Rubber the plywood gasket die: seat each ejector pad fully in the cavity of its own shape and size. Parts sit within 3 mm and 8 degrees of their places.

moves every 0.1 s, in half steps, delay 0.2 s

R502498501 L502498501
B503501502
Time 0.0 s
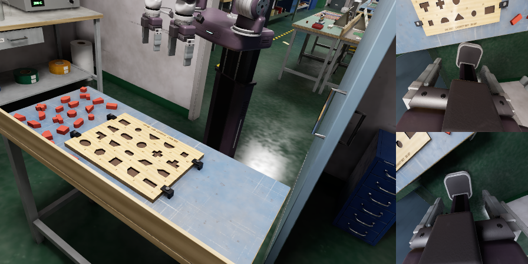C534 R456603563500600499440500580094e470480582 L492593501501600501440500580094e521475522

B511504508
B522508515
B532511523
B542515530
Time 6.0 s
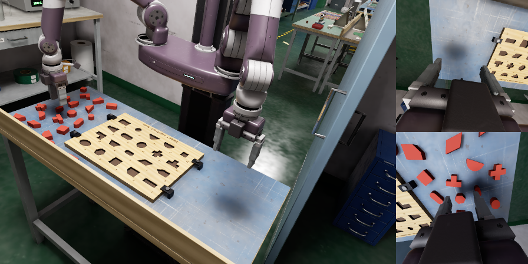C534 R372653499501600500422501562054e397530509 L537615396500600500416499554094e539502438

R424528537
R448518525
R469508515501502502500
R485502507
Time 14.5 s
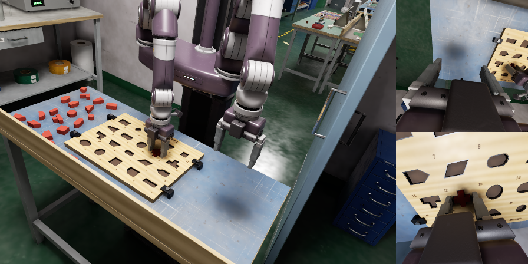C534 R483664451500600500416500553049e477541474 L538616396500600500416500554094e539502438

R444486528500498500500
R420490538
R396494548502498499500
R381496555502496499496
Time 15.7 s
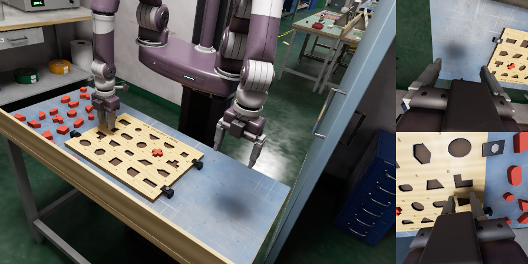C534 R426658475500600499413501549037e432532487 L538615396500600500416500554094e539502438

R371500558501496502500
R371500558
R372500558501496502500
R375500556
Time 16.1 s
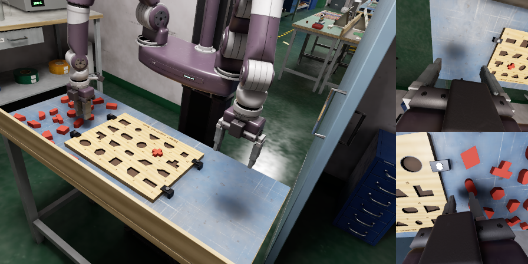C534 R400658487501600499412501547033e414533499 L538615396500600500416500554094e539502438

R390504550501498502500
R410506541501498502497
R438510529501498502497
R464510518
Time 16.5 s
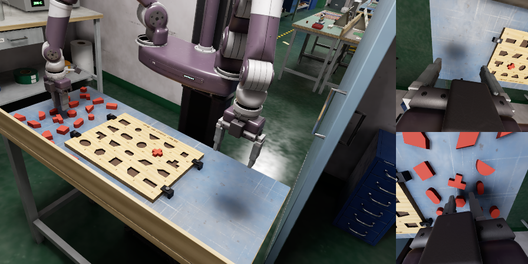C534 R375658498501600499411501545033e401538511 L538615396500600500416500554094e539502438

R484506508
hold
hold
hold
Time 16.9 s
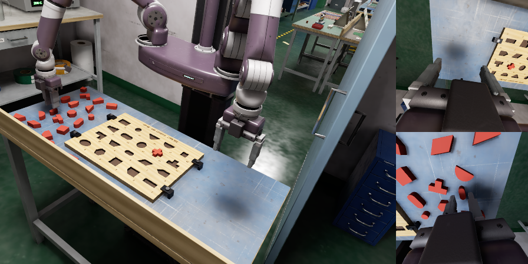C534 R365660503501600500410501544030e396542514 L537615396500600500416500554094e539502438

hold
hold
hold
R503498501
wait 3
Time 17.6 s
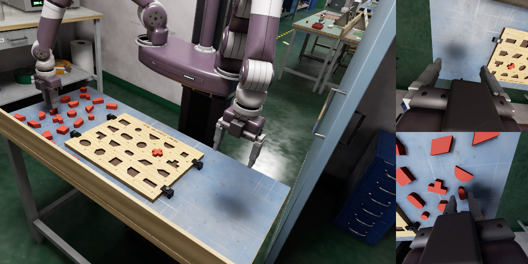C534 R365660502501600500410501544030e396542514 L538615396500600500416500554094e539502438

R503512501500498500500
R503526501
R501532502
R501528502501498502494
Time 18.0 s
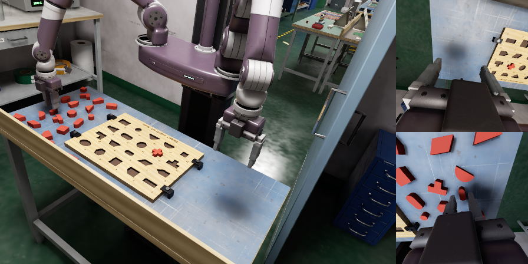C534 R366662502501600500410501543030e396543514 L538615396500600500416500554094e539502438

R501518502
R503508501498500501471
hold
hold
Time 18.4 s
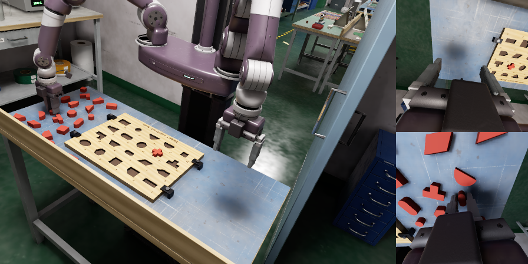C534 R366667502500600501410500543016e395548513 L538615396500600500416500554094e539502438

hold
R503498501
R503480501
R503460501
R513452494500494500500
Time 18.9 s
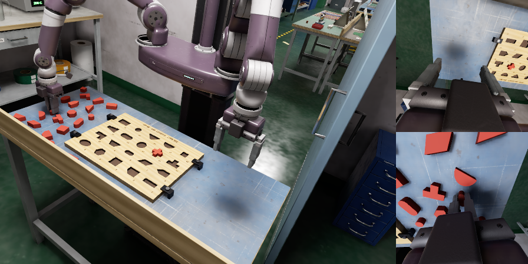C534 R366667502500600500410500543015e395548514 L538615396500600500416500554094e539502438

R528460485500486500500
R550472471500474500500
R571482459500464500500
R593488445501458497500
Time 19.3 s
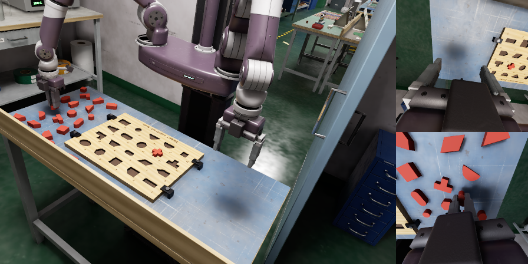C534 R369659500499600500407499537015e398540513 L538615396500600500416500554094e539502438

R606492439501454497500
R613496435499450498500
R614500434499450498500
R613500435499450498500
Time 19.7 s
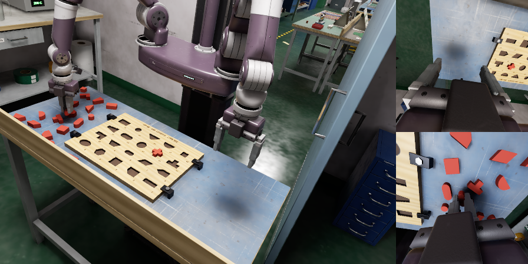C534 R389657488500600501400500506015e408534503 L538615396500600500416500554094e539502438

R613498435499452498500
R613500435499452498500
R612500433499450498500
R612500433498450497500
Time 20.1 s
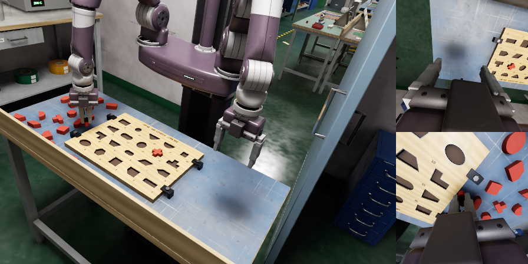C534 R413657474499600501404500471015e422532491 L538615396500600500416500554094e539502438

R612498433498452497500
R612500433499452498500
R610502434499452498500
R596504445504456500500
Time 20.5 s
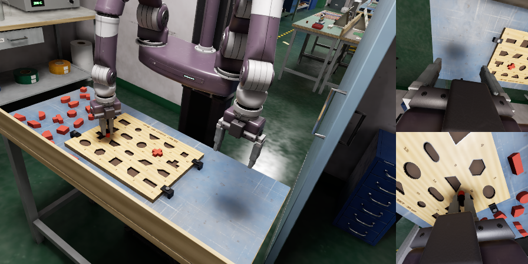C534 R436657460499600501420500440015e440533480 L538615396500600500416500554094e539502438

R577508457508462502500
R550510471509472504500
R530512484509482504500
R513508494
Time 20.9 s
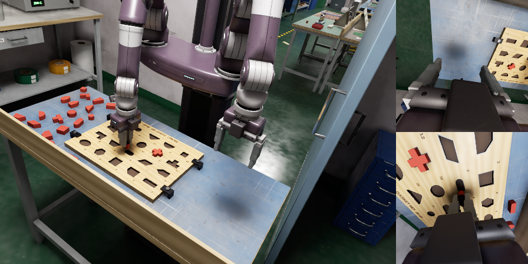C534 R455658449497600505442502419015e456536474 L538615396500600500416500554094e539502438

R503502498501498502500
hold
hold
hold
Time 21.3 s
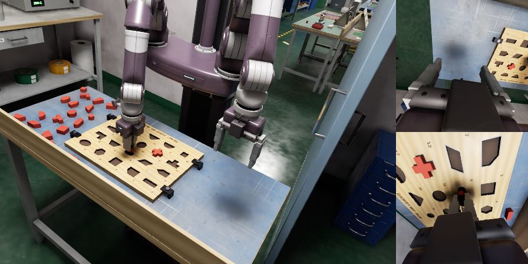C534 R457660447495600508446504416015e460539471 L538615396500600500416500554094e539502438

hold
hold
R498498504
hold
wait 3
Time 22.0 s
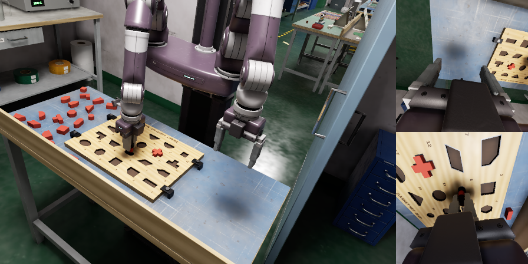C534 R457660447495600508446504416015e460539472 L538615396500600500416500554094e539502438

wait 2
R501510502
R501518502
R501516502
R501510502
R502504499
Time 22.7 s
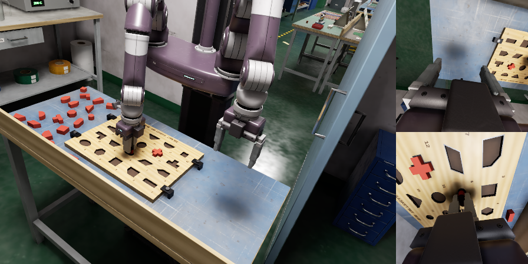C534 R457662447495600508446504416015e460541471 L538615396500600500416500554094e539502438

R502502499500502500500
R503502501
R501506502499500498500
R499510503490500492500
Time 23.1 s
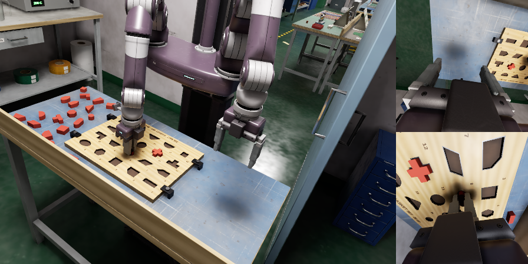C534 R458663447495599509446504416015e461542470 L538615396500600500416500554094e539502438

R500512504484500489500
R499506503486500492500
R499504503
R499504503
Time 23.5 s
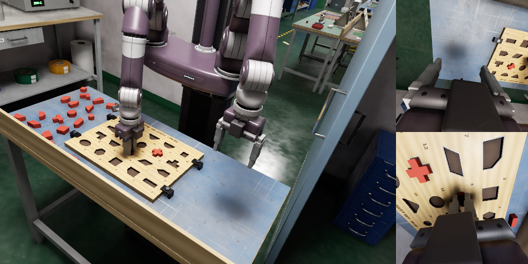C534 R457665447500600501446500416015e459543471 L538615396500600500416500554094e539502438

hold
R499504503499500498511
R499502503
R499494503
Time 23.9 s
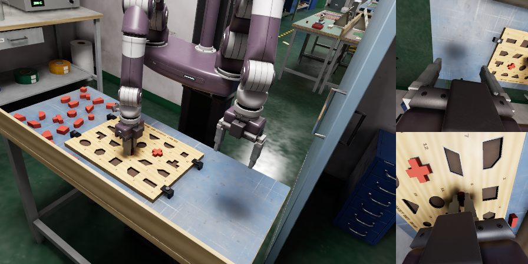C534 R457665447500600500446500416017e458542471 L538616396500600500416500554094e539502438

R501476502500500500500
R499464503
R489466509500506500500
R476476517500516500504
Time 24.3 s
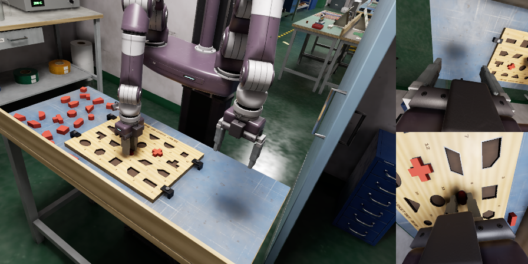C534 R457663447500600500446500416026e458541472 L538615396500600500416500554094e539502438

R456486532500528500500
R436492544500538500500
R418496558500546500500
R408496564501552502504
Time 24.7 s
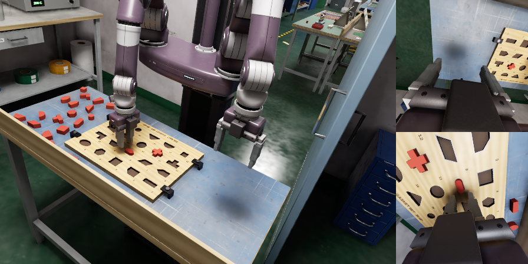C534 R451658452500600500434500425030e454535474 L538615396500600500416500554094e539502438

R403498567501554502500
R401498568501554502500
R401500568500552500500
R401500568500552500503
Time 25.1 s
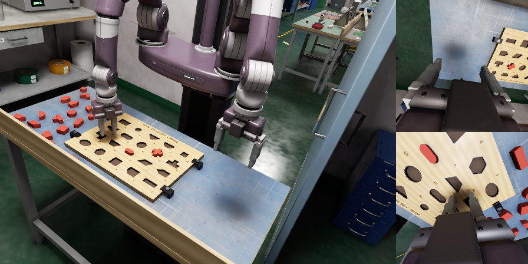C534 R431658464500600500411500454034e440533480 L538615396500600500416500554094e539502438

R401500568501554502500
R403500567501552502500
R415504560501548502500
R431508548503542501500
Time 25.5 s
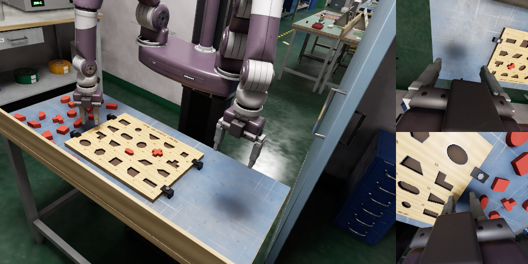C534 R411658478501600499400500491037e423533490 L538615396500600500416500554094e539502438

R452510532503530501500
R470510521501518502500
R486506511
R496502505
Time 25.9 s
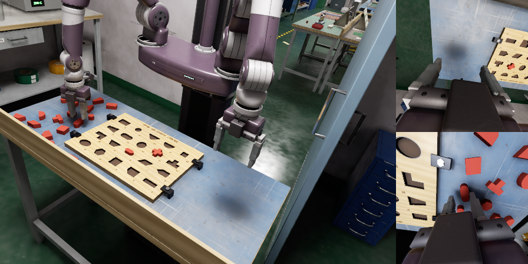C534 R397660487501600500401501517037e412535498 L538615396500600500416500554094e539502438

hold
hold
hold
hold
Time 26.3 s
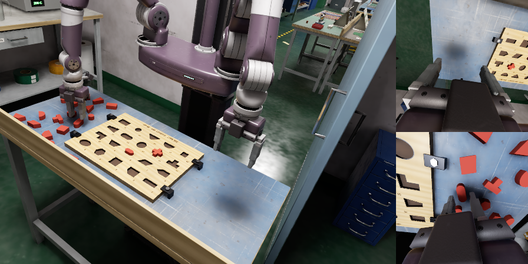C534 R396660488500600500402500519037e411536499 L538615396500600500416500554094e539502438

R501512502
R503526501
R503532501
R501528502500502500493
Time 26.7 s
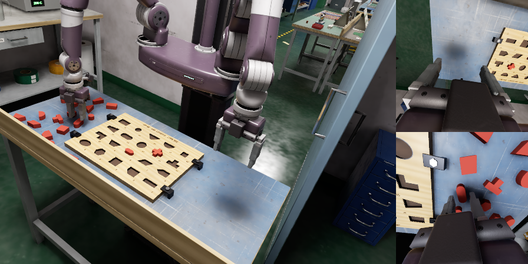C534 R396661488500600500402500519037e410537499 L538615396500600500416500554094e539502438

R501518502
R501508502498500501467
hold
hold
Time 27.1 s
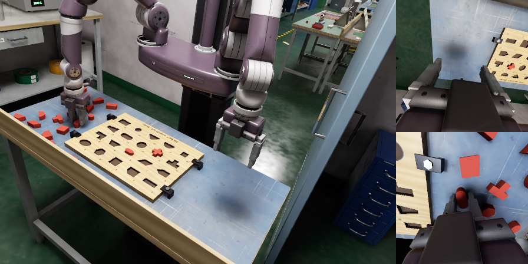C534 R397668487500600500402500519022e409542497 L538615396500600500416500554094e539502438

hold
R498498501
R501480502
R503460501500498500500
R512452497500492500500
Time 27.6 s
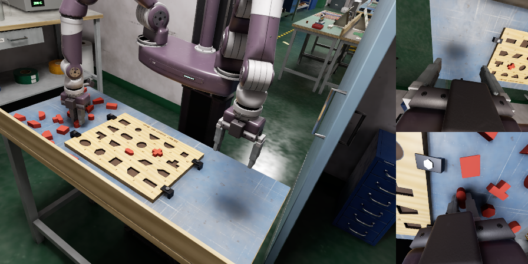C534 R397667487500600500402500519020e409542498 L538615396500600500416500554094e539502438

R525460494500482500500
R546472488500468500500
R566482481500454500500
R586490475500444500500
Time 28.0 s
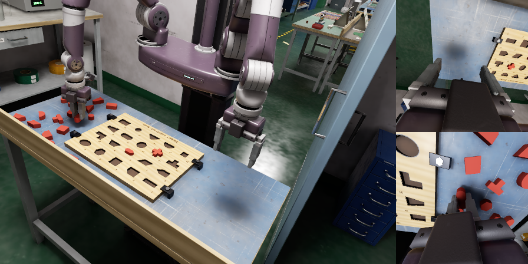C534 R399659487500600500401500513020e413535498 L538615396500600500416500554094e539502438

R600494471501438497500e571492466 Le502500499
R606498470501436497500e581498471 Le499500498
R606498470499436498500e587502477 Le501500497
R603500469499436498500e586500480
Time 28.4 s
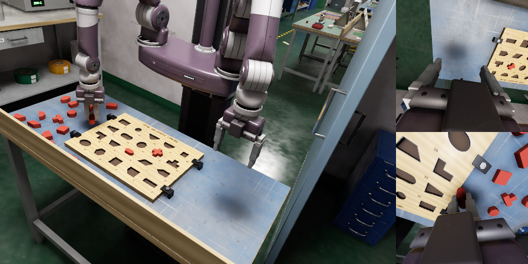C534 R416657481500600500403500475020e424531492 L538615396500600500416500554094e539502438

R601502470502436499500e584504476
R589504476506442499500
R573506481512450500500
R550510490513466499500
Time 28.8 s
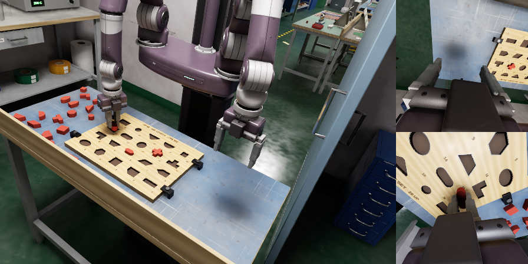C534 R438657475499600501425500434020e442531487 L538616396500600500416500554094e539502438

R528512497512480500500
R512508500507490500500
hold
hold
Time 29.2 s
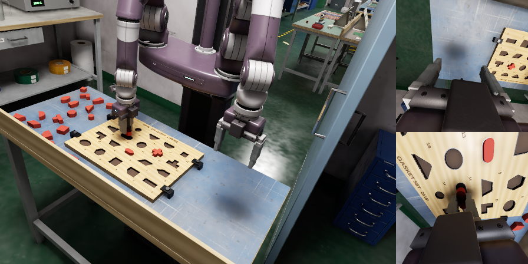C534 R449659471498600509445507417020e452534482 L538615396500600500416500554094e539502438

hold
hold
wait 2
R499510503500502500500 Le500494493
R498518504
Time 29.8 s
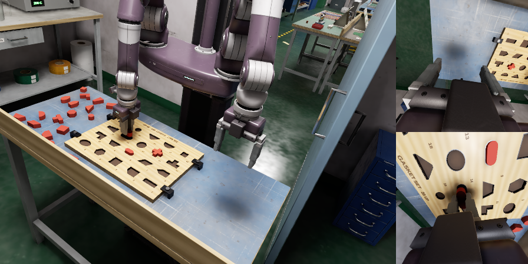C534 R450659471498599511446508416020e453535482 L538615396500600500416500554094e539502438

R497516502
R498510501
R502504499
R503502498
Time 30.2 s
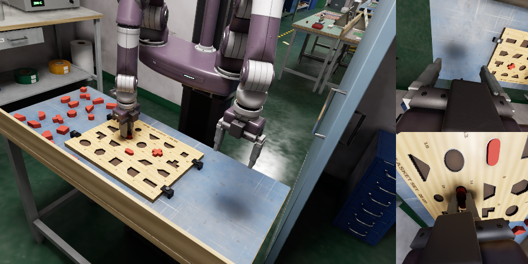C534 R449663471498599511445508417020e453537480 L538616396500600500416500554094e539502437

R502504499
R501508502497500499500
R501512502486502497500
R500512504478502495500
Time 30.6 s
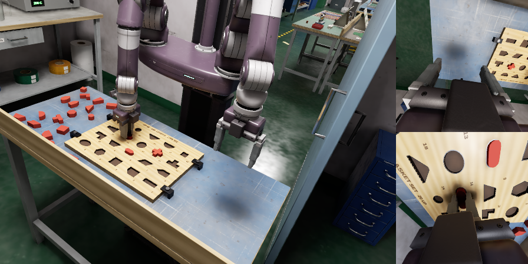C534 R450664471497599511445508417020e453538480 L538615396500600500416500554094e539501437

R499506503483500496500
hold
hold
hold
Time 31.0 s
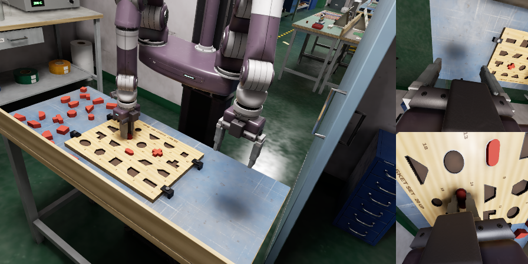C534 R450665472500600500445500416020e451539481 L538615396500600500416500554094e539502437

R501502502499500498512
R501496502
R499480503
R499464506
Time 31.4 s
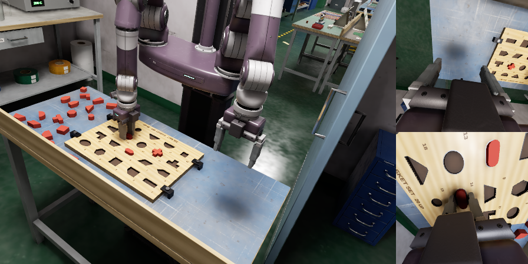C534 R450665471500600500445500416032e451539480 L538615396500600500416500554094e539502437

R489466512498506501500
R473478521500514500503
R449488536500528500500
R429492549500538500500
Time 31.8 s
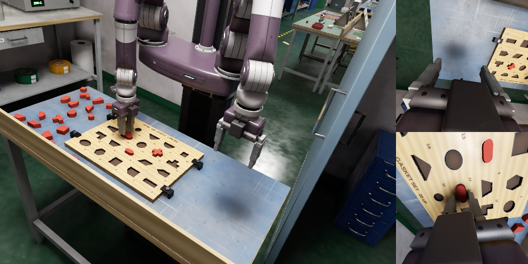C534 R448659472500600500443500418035e450533481 L538615396500600500416500554094e539502437

R410494560500546500500
R398496570501550502503
R393500574503550501500
R392500572501550502500
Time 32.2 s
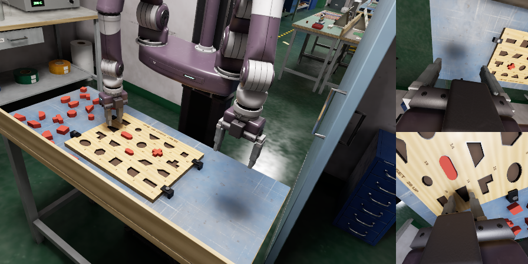C534 R435658481501600499425500434035e437531488 L538615396500600500416500554094e539502437

R401502561501546502500
R420504549501540502500
R445506532501530502500
R465508519501518502500
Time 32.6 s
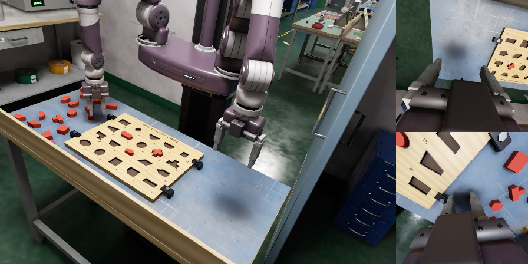C534 R411659497500600499405500467038e418532501 L538615396500600500416500554094e539502437

R481504507501508502500
hold
hold
R500498500500500500500
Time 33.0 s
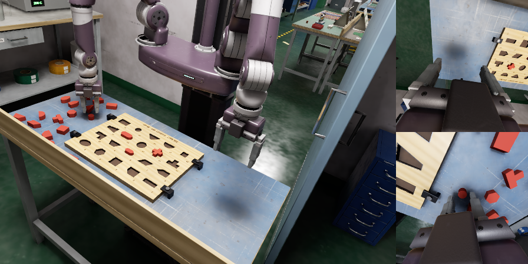C534 R405661501500600500402500479038e412534506 L538615396500600500416500554094e539502437

hold
hold
hold
R499512503
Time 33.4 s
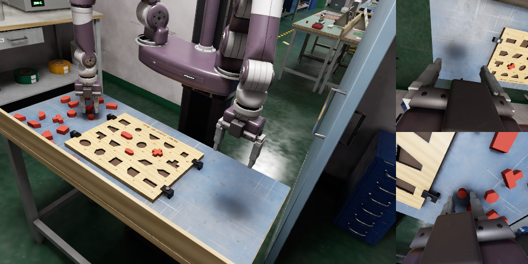C534 R405660501500600500402500479038e412534506 L538615396500600500416500554094e539502437

R499526503
R501532502
R500528500500500500493
R501518502
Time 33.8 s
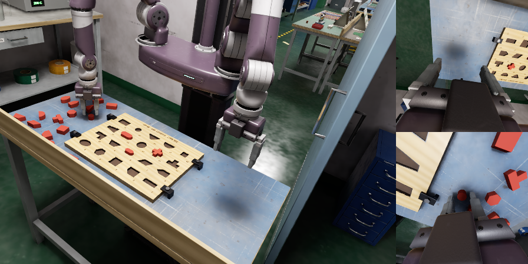C534 R405664501500600500402500479038e412537506 L538615396500600500416500554094e539502437

R501508502
hold
hold
R501498502498500501469
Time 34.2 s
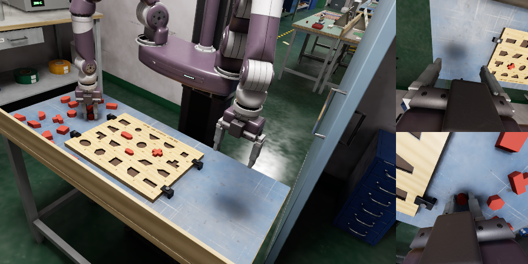C534 R405668501500600500402500479031e412541506 L538615396500600500416500554094e539502437

hold
R501500502500500500500
hold
R501496502
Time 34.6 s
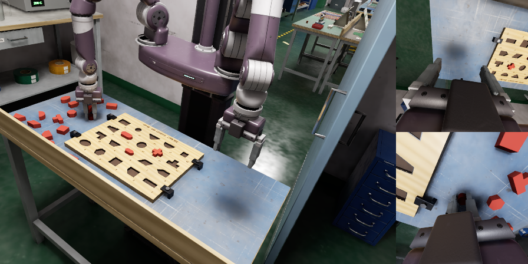C534 R405668501500600500402500479021e412541506 L538615396500600500416500554094e539502437

R501478502
R501458502
R512454500500502500500
R527462495500504500500
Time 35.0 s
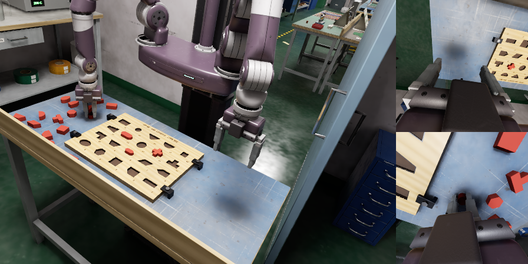C534 R405665501500600500402500479021e412540506 L538615396500600500416500554094e539502437

R548474487500506500500
R568482481500510500500
R587490477500512500500e570492476 Le499500498
R600496476500514500500e579496472 Le499498498
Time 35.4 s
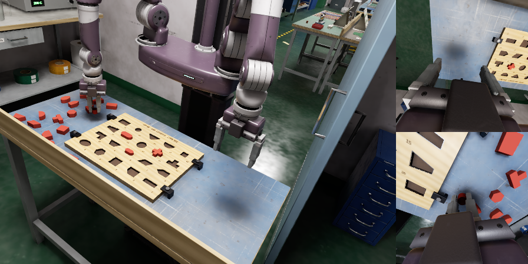C534 R412658499500600500402499482021e418532506 L538615396500600500416500554094e539502437

R606500474502514499500e583500470 Le499498498
R606502474502514499500e586502472
R603500472500514500500e596504488
R599498469500514500500e597502497
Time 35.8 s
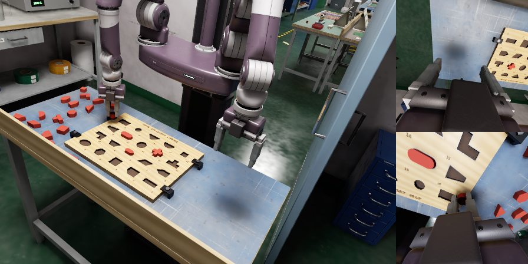C534 R433657493499600500400499492021e434530499 L538615396500600500416500554094e539501437

R589500473505512497500e583506493
R575506477510512496500e564512493 Le499500498
R546510488513508499500
R524510490510504501500
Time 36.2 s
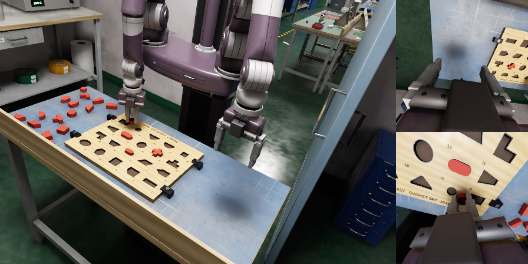C534 R451658487499600501400499501021e452531492 L538615396500600500416500554094e539501437

R513508502
hold
hold
hold
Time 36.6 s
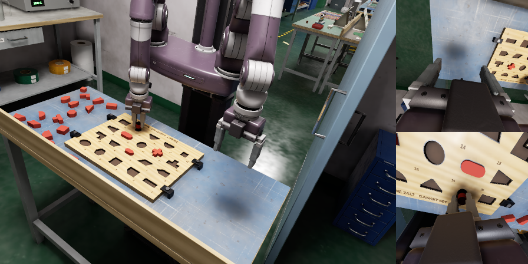C534 R459660485500600509400500504021e459534491 L538615396500600500416500554094e539501437

hold
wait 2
R499510503
R498518501
R498516501
